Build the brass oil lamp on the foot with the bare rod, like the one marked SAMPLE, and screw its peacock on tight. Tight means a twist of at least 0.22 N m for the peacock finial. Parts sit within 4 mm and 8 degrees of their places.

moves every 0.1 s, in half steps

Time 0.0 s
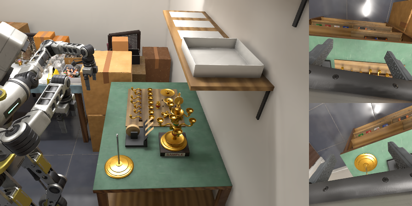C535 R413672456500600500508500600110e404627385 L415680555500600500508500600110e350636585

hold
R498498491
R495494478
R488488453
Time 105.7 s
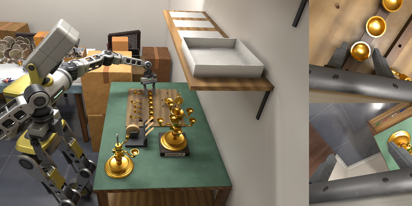C535 R417651401500600500521500598110e364630366 L506729608515593465408500461053e431659607

hold
hold
L500500500502500500460
L500500500502500500460
L500500500500500500460
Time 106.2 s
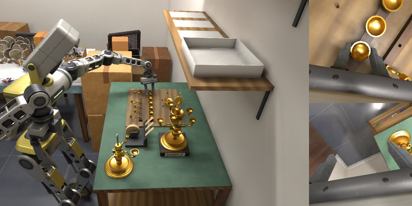C535 R417651401500600500521500598110e364630366 L506728608515593466408500461040e431659607

L500500500498500500490
L500500500500500500490
L500500500500500500490
hold
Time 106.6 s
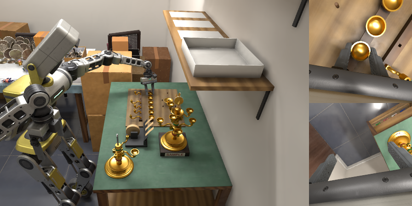C535 R417651401500600500521500598110e364630366 L506728608515593466408500461037e431659607

hold
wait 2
L500490500
L500476498
L498458489
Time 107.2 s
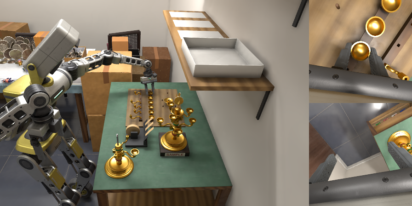C535 R417651401500600500521500598110e364630366 L506727608515593466408500461037e430658607

L494448473500502500500
L489444445500506500500
L483448418500510500500
L479456405498514500500
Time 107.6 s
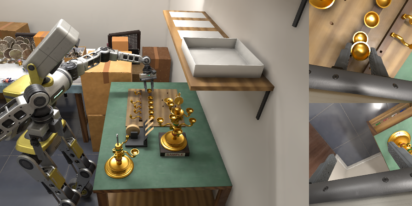C535 R417651401500600500521500598110e364630366 L504716599514593466407500464037e425654611

L478460401498518502500
L478464399498520502500
L479466397498520500500
L479468397498520500500
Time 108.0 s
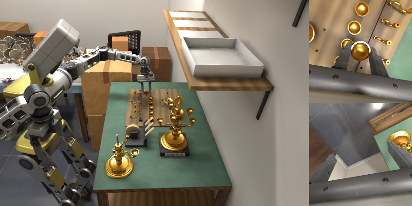C535 R417651401500600500521500598110e364630366 L499708578509593463403500476037e424653611

L479470397498522500500e520490487
L479472397496522501500e525486484
L479472397496520501500
L479474397498520500500
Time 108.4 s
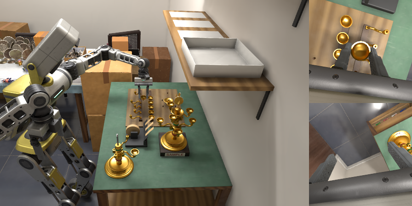C535 R417651401500600500521500598110e364630366 L494701553502592461400500493037e429651608

L479474397498522500500
L479474397498522500500
L479476397498520500500
L479478397498520500500e545484459
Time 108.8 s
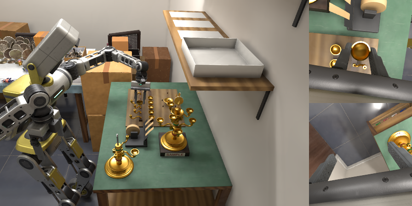C535 R417651401500600500521500598110e364630366 L490696534497592460400500507037e438649601

L479478397498520502500e551482448
L477480397498520502500e550482444
L477482397498520500500e549488439
L479482397498522500500e548490433
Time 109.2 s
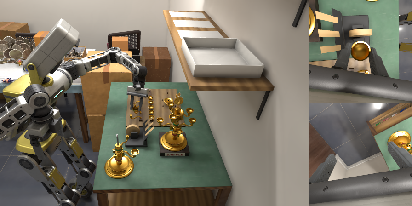C535 R417651401500600500521500598110e364630366 L484691508490591460403500524037e449645589

L479484395498522500500e544490428
L479488395498518500500
L479492397498516500500
L480500403498512500500
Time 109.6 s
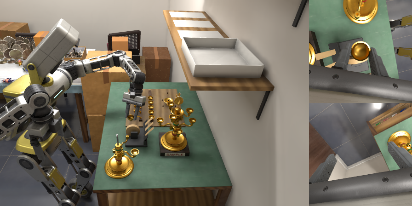C535 R417651401500600500521500598110e364630366 L480689486484591461408500538037e458644572

L482510416498506500500
L489518447
L496522477
L499516496500500500500
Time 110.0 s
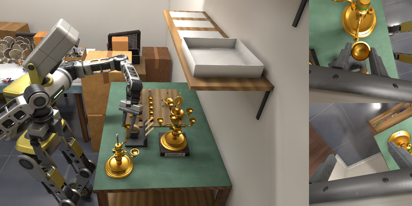C535 R417651401500600500521500598110e364630366 L477692474483591461409500540037e461645563

hold
hold
hold
L500500500
L501500496
